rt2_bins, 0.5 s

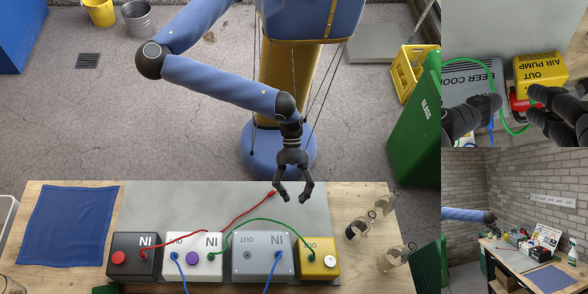R 834 -146 182, 74 5 -67, 10 98 18, 28, tips 0 -26 176, 15 24 178, -15 25 178. Base. Camera 1317 -385 1283, -53 -1 -85, 2 100 -2

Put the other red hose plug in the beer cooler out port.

0 107 110 112 153 179 93 208 128 128 128 128 128 128 128 128 128 128 128 128
